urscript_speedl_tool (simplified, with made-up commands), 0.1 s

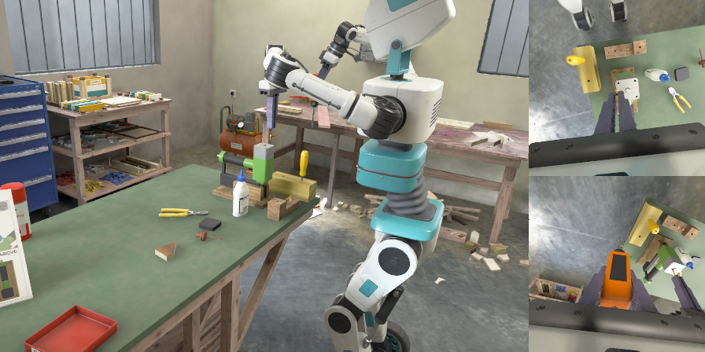R 212 263 1733, -40 91 14, -32 0 -95, 42. L 45 369 1554, 1 100 0, -52 0 -85, 7. Base. Camera 1429, 2 35 94, 100 -5 0

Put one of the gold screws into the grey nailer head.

right: speedl(in_tool([0.000, 0.000, 0.000, 0.00, 0.00, 0.00]), a=5)
right: rq_move(192)
left: speedl(in_tool([-0.079, 0.019, 0.028, 0.00, 0.00, 0.00]), a=5)
left: rq_move(245)
set_base([0.000, 0.000, 0.00])
